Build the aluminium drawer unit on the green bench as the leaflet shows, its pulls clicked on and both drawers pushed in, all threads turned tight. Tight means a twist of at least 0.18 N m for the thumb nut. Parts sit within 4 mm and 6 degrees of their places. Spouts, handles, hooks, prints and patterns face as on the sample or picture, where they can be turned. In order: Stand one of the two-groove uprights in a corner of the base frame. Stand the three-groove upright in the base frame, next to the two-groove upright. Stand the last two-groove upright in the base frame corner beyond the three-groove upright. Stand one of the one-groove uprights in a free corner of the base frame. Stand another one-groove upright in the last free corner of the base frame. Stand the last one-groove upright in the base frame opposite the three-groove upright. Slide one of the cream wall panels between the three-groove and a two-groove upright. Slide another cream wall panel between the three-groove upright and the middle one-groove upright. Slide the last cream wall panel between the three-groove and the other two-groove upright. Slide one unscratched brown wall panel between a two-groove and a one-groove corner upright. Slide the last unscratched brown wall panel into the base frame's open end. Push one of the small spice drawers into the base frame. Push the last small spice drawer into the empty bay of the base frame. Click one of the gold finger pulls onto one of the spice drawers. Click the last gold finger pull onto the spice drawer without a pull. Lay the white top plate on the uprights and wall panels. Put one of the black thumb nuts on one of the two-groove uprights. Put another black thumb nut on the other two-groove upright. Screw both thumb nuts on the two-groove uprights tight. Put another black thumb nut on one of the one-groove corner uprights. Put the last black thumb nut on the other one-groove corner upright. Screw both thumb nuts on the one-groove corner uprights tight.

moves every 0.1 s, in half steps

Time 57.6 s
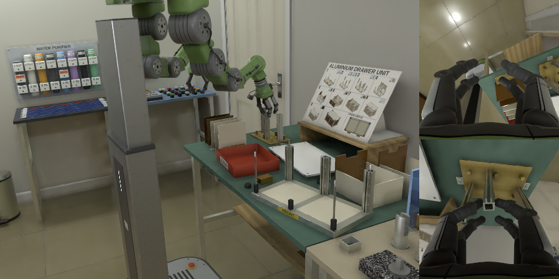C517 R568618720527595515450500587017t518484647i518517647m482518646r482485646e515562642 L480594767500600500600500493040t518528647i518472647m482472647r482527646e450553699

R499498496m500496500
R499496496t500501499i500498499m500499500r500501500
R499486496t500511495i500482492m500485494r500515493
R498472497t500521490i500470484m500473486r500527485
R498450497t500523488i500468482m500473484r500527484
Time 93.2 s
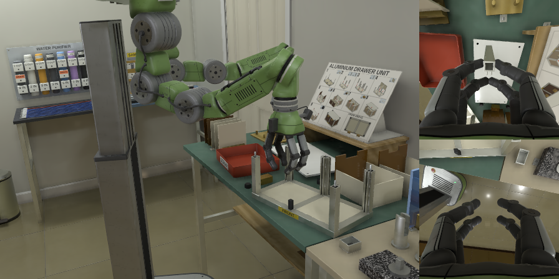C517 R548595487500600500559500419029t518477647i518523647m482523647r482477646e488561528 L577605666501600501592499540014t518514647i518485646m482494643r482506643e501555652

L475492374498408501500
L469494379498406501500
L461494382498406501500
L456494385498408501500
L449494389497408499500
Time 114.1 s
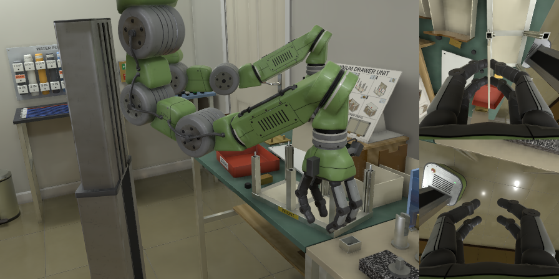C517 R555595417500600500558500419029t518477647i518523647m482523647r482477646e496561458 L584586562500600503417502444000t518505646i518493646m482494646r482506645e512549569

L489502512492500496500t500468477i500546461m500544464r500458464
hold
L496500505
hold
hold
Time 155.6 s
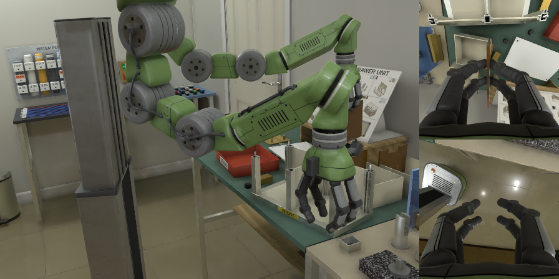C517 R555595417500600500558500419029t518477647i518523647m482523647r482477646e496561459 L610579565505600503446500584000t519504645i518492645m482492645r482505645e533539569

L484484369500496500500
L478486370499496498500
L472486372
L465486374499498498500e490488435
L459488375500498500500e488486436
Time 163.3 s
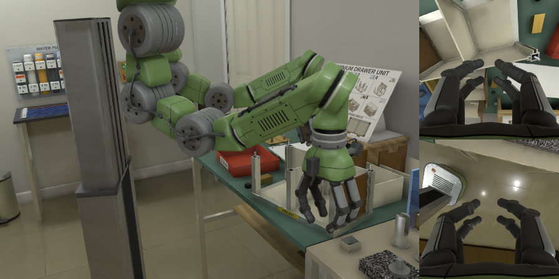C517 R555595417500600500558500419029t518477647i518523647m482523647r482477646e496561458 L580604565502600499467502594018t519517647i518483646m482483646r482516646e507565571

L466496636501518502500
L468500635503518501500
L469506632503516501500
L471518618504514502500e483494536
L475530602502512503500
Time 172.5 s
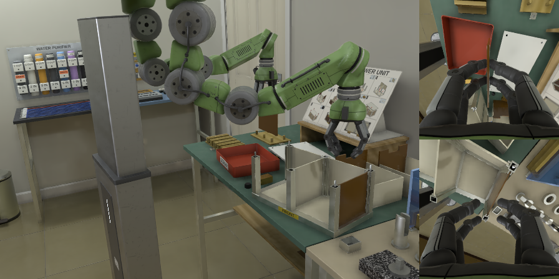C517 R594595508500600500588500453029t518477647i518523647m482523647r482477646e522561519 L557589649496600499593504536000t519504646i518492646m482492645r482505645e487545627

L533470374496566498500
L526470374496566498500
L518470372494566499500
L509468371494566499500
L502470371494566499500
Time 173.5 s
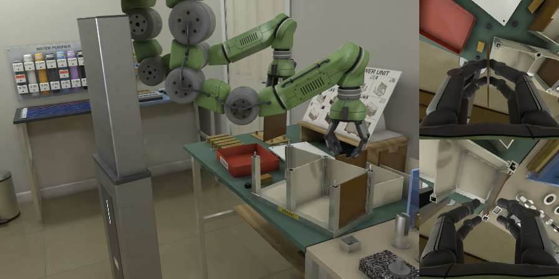C517 R594595508500600500588500453029t518477647i518523647m482523647r482477646e522561519 L559576583495600498570502428000t519504646i518492646m482492645r482505645e489532601

L481502429494538499500
L486514458497522499500
L490524482498510501500
L495526496
L497520502
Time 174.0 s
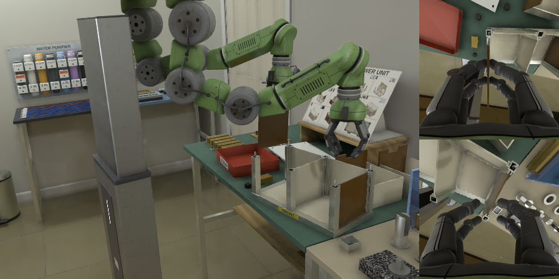C517 R594595508500600500588500453029t518477647i518523647m482523647r482477646e522561519 L557580575494600497558501419000t519504646i518492646m482492645r482505645e488535597

L497512502
L496502501499500498500
L497498499
hold
hold
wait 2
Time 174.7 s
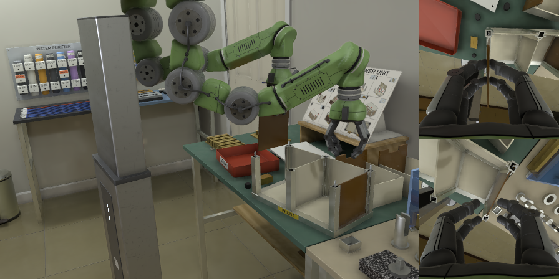C517 R594595508500600500588500453029t518477647i518523647m482523647r482477646e522561519 L557581576494600496559500419000t519504646i518492646m482492645r482505645e488537597

hold
L495498503
hold
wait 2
L496500501500502500500
L494502499501504502500
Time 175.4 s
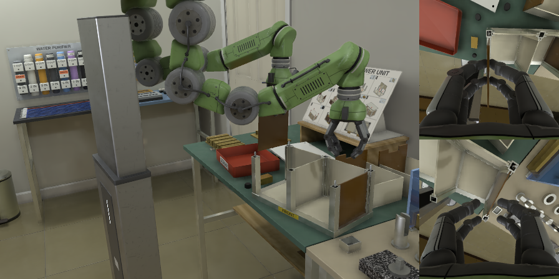C517 R594595508500600500588500453029t518477647i518523647m482523647r482477646e522561519 L557581576494600496558500419000t519504646i518492646m482492645r482505645e488537598

L494508499
L497510499
L499510503e501502502
L501506504e504500502
L501504504e504502502
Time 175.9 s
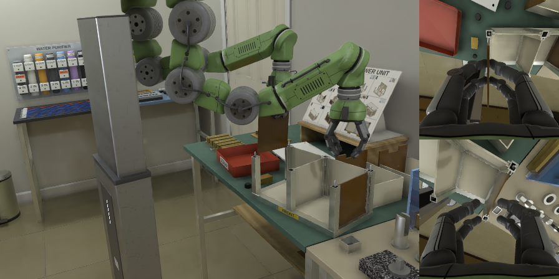C517 R594595508500600500588500453029t518477647i518523647m482523647r482477646e522561519 L557584576494600497557501418000t519504646i518492646m482492645r482505645e488537598

L499504503499500498500e501504502
L496502501502500496500
L491502497504500492500
L487502495504500492500
L487502495504500495500
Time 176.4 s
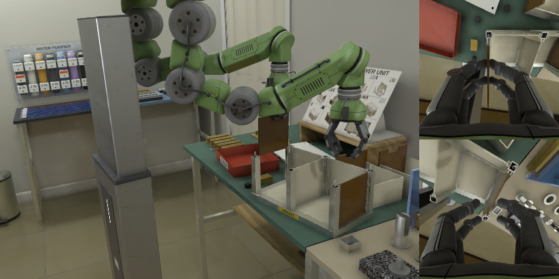C517 R594595508500600500588500453029t518477647i518523647m482523647r482477646e522561519 L557585576498600499557500418000t519504646i518492646m482492645r482505645e485539597

L491500497502500496500t499470478i500544464
hold
hold
hold
L497506499
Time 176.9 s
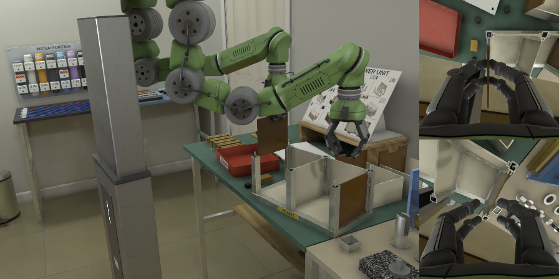C517 R594595508500600500588500453029t518477647i518523647m482523647r482477646e522561519 L556586575499600500557500418000t518504645i518492645m482492645r482505645e484540597

L494516499502500499500
L494536499
L496554501502500499500
L496576501
L496588501
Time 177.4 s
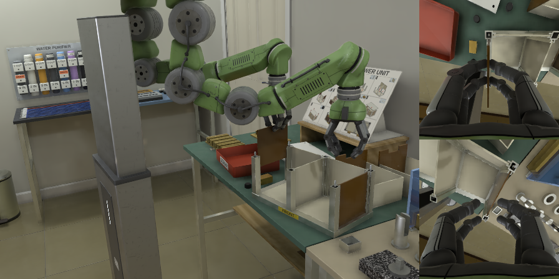C517 R594595508500600500588500453029t518477647i518523647m482523647r482477646e522561519 L556597575499600501557501418000t518504645i518492645m482492645r482505645e483547597

L496590501
L498582501
L498564501
L497546502
L497524502
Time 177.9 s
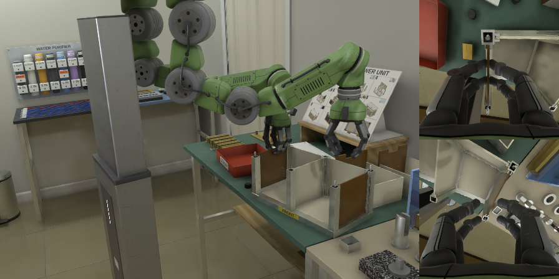C517 R594595508500600500588500453029t518477647i518523647m482523647r482477646e522561519 L556616575499600501557501418000t518504645i518492645m482492645r482505645e482556597

L497512502
hold
hold
hold
R502500511500490500500 Lt500483491i500526485m500525486r500476486
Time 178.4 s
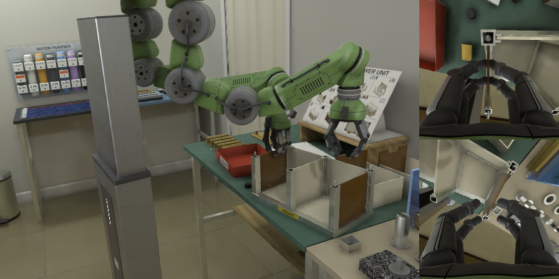C517 R594595508500600500589500454029t518477647i518523647m482523647r482477646e522561519 L556618575500600501557501418000t518505645i518492645m482492645r482505645e482557597

R506504523500478500500 L497500499t500501500i500501500m500501500r500499500
R512510540500460500500 L497498499i500499500m500499500r500501500
R520514554500442500500 L496496501t500501500i500499500m500499500r500501500
R526516571499424498500 L497484502t500501499i500499499m500499499r500501499
R529520582499412498500t500504500i500496500m500497500r500502501 L498470504t500502499i500498499m500498499r500501499
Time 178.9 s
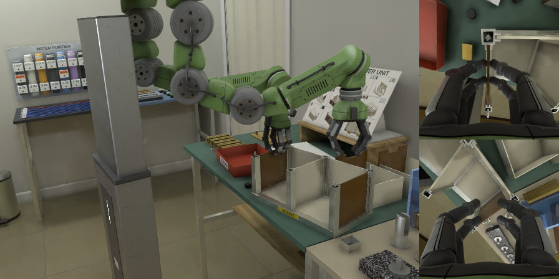C517 R599599521500600500600500501029t518477647i518523647m482523647r482477646e526562522 L556616575500600501557501418003t518508646i518489646m482489646r482508646e482556597

R531522585500408500500t500505500m500495500r500504501 L500450514502498499500t500509500i500492500m500492500r500508500
R531522585502408499500m500496500r500505500 L500440532502494499500r500508501
R531522585502408499500t500506498i500490497m500491497r500509497 L504444560500490500500i500496501m500496501
R531522585502408499500t500500499i500499500m500499500r500502500 L506456588498486501500
R532520587500408500500t500499500i500501500 L507472614500482500500
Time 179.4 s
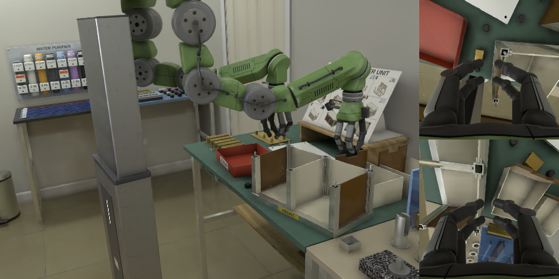C517 R608605543499600500567501575016t518483646i518516646m482516646r482484646e533561530 L557603589500600501564500423018t518517646i518483646m482483646r482516647e482551601

R532520587501408497500r500498501 L502484629500480500500r500501500
R531520585501408497500r500499500 L496492633500480500500
R532522582502410499500 L487492634500480500500
R530522581502412499500e525490522 L479492633503480501500e490490543
R529524575502416499500 L470492631503478501500e487488542
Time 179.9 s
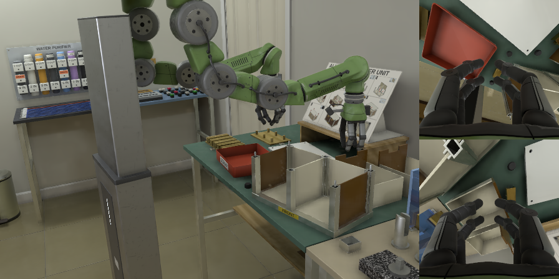C517 R617612565500600500492500600020t518482646i518518647m482518647r482482647e543557540 L555601624500600501577500436018t518517646i518483646m482483646r482517647e479550613

R523526562502432499500 L461492628501478502500
R518522548501450497500 L455492627500478500500
R508520526501470497500 L447492625502480499500
R502512511502486499500 L439492621503480501500
R498506501502496499500 L430490615503478501500
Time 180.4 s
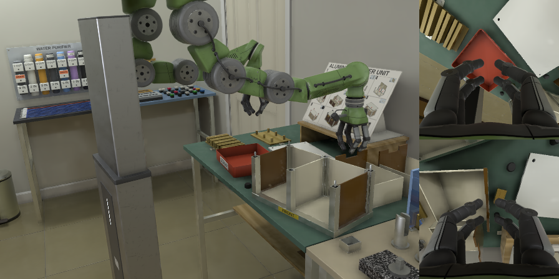C517 R621617574500600500460500592020t518482646i518518647m482518647r482482647e548554546 L543599656500600500588500452018t518517646i518483646m482483646r482517647e473549623

Re503498501 L424492609501478502500e476508533
L417492606500478500500
L411494601500478500500
Re503496501 L405492595501478502500e472506526
L399492590501478502500
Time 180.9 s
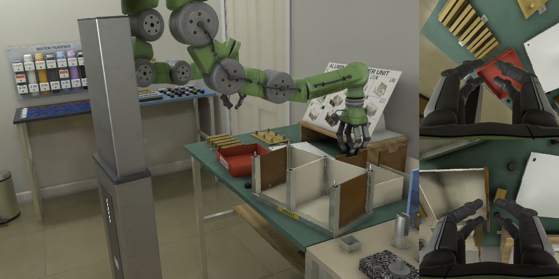C517 R621617574500600500460500592020t518482646i518518647m482518647r482482647e548553546 L523598680501600500595499468018t518517646i518483646m482483646r482517647e466550630

L393492582501478502500
Re504496502 L388492573501478502500e469506518
L387490564501478502500e468508514
L388492556501478502500
L404492543501482502500
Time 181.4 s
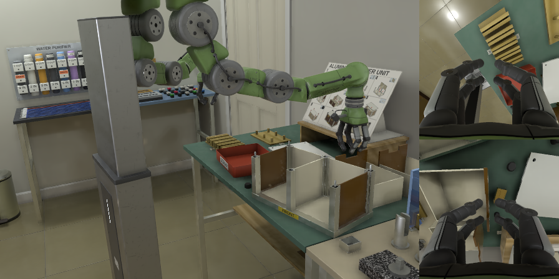C517 R621617574500600500460500592020t518482646i518518647m482518647r482482647e548553546 L492595701501600500599499490018t518517646i518483646m482483646r482517647e457551634

L424496530501486502500
L454496517501492502500
L476496507501496502500
L491498501
hold
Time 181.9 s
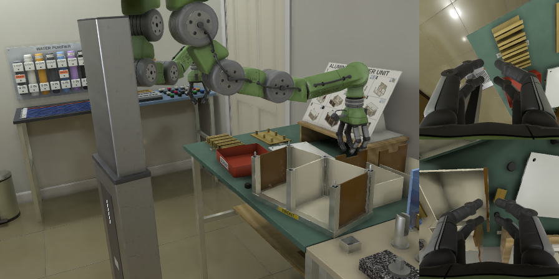C517 R621617574500600500460500592020t518482646i518518647m482518647r482482647e548553546 L484595704500600500600500495018t518517646i518483646m482483646r482517647e453551635

hold
hold
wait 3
L499498496
hold
hold
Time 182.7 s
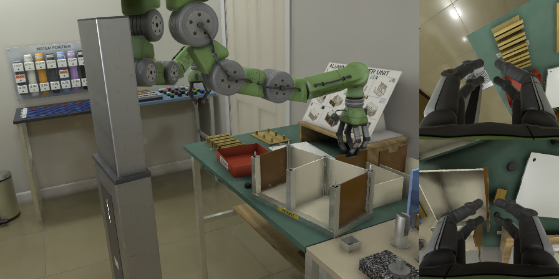C517 R621617574500600500460500592020t518482646i518518647m482518647r482482647e548553546 L484595704500600500600500495018t518517646i518483646m482483646r482517647e453551635

hold
R497502495
R496506493498500501500
R496514493
R496520493
R494528494
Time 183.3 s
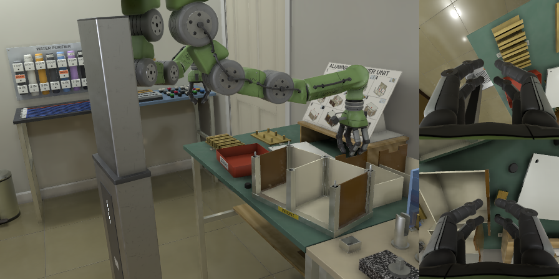C517 R620620573500600500460500592020t518482646i518518647m482518647r482482647e548554546 L484595704500600500600500495018t518517646i518483646m482483646r482517647e454551635

R497530495
R498528497
R499522498t500502500i500497500m500497500r500503500
R497514499t500505500i500495500m500495500r500505500
R497506499i500495500m500495500r500505500
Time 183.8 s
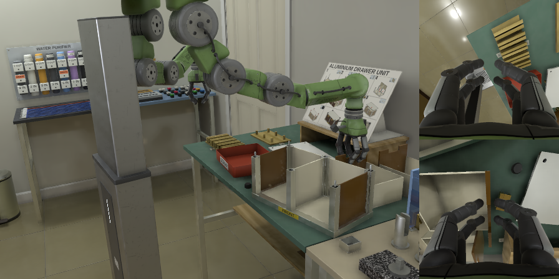C517 R620627573500600499460500592016t518484646i518516647m482516647r482484647e548556545 L484595704500600500600500495018t518517646i518483646m482483646r482517647e454551635

R499502498t500505500i500495500m500495500r500505500
R499502498t500505500i500495500m500495500r500505500
Rt500504500i500495500m500495500r500505500
Rt500505500i500495500m500495500r500505500
R499502498t500499500i500494500m500499500r500501500
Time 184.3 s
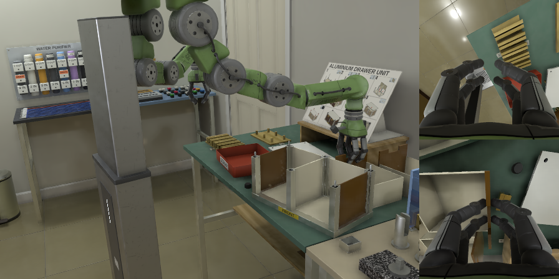C517 R620628573500600500460500592003t518490647i518510647m482510647r482490647e548556545 L484595704500600500600500495018t518517646i518483646m482483646r482517647e454551635

Rt500507497i500489495m500489495r500511495
Rt500520488i500471482m500471482r500529482
R498500497t500531479i500458467m500458467r500543467
R498496497t500533477i500456463m500456464r500545463
Rr500544464
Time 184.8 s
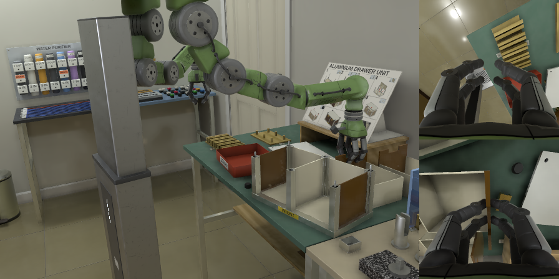C517 R620628573500600499460500592000t518492645i518507646m482507646r482493646e548556545 L484595704500600500600500495018t518517646i518483646m482483646r482517647e454551635

R497490499496498498500 L498498497
R497484499491500494500
R497476502484500491500
R497470502480500492500
R498464504484500494500
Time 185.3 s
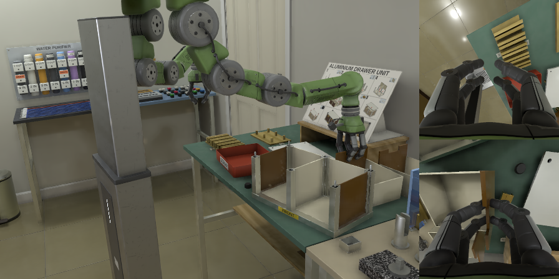C517 R620624573504599490460511591000t518492646i518507645m482507645r482492646e546556548 L484595704500600500600500495018t518517646i518483646m482483646r482517647e453551635

R498458501489500495500i500458465m500458466
R497466499
R496476498
hold
R499494498
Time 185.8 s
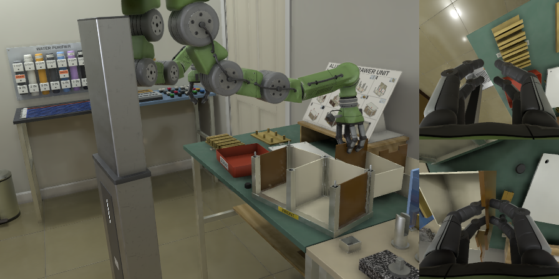C517 R620618573506599486460515590000t518492646i518507645m482507645r482492646e546554549 L484595704500600500600500495018t518517646i518483646m482483646r482517647e453551635

hold
R499496498497500499500
hold
hold
Ri500458466m500458467r500545463
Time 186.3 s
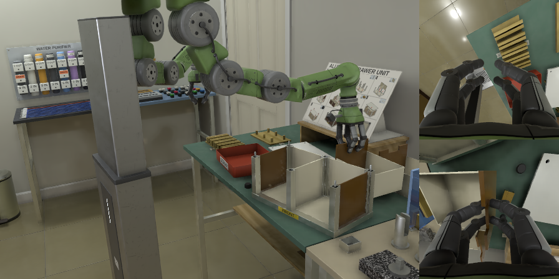C517 R620618573506599485460516590000t518492646i518507645m482507645r482492646e546554549 L484595704500600500600500495018t518517646i518483646m482483646r482517647e453551635

hold
R497494499
R499490498
R499486498
R499484498
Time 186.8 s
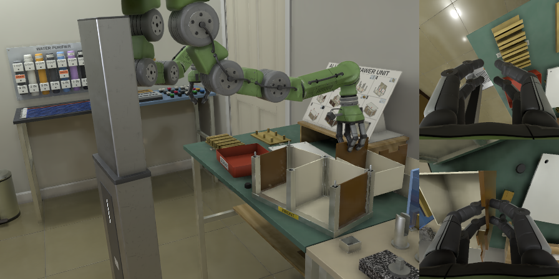C517 R620617573506599485460516590000t518492646i518507645m482507645r482492646e546553549 L484595704500600500600500495018t518517646i518483646m482483646r482517647e453551635

R496484498
R498486497
R499478491499496498500
R502460482500494500500
R504436466500490500500m500459468
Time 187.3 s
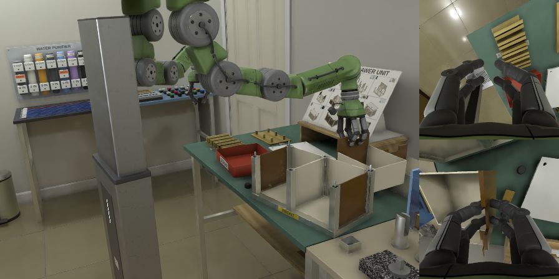C517 R620612572506599486458516589000t518492646i518507645m482507645r482492646e546552548 L484595704500600500600500495018t518517646i518483646m482483646r482517647e453551635

R506410452500486500500
R509392441499480503500
R510382436499478503500
R510386428499476503500
R507394421499474503500
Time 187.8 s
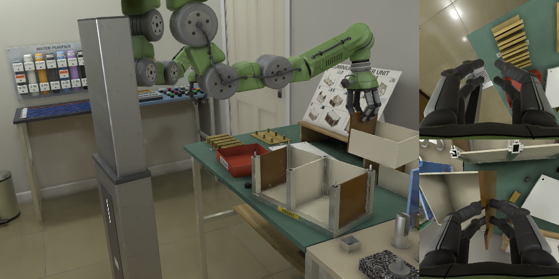C517 R623583555507599489441513580000t518492646i518507645m482507645r482492646e546542541 L484595704500600500600500495018t518517646i518483646m482483646r482517647e453551635

R503412408501470502500
R502434395501464502500
R497458381501460502500e491466443 Le501502502
R492478370501456502500
R486490365500454500500
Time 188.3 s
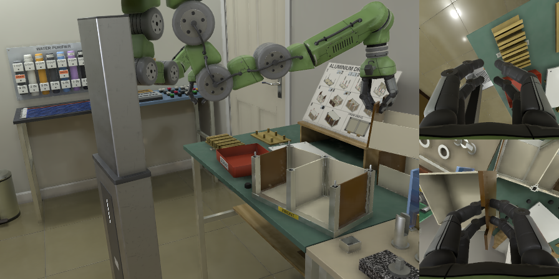C517 R623571526509599494417510555000t518492646i518506645m482507645r482492646e544532528 L484595704500600500600500495018t518517646i518483646m482483646r482517647e454551635

R479496365500452500500
R473496366500452500500
R465496369500450500500t500533477i500458467m500459470r500545462e480504441
R457498372499450498500e476512446
R451498374501450497500e474510447
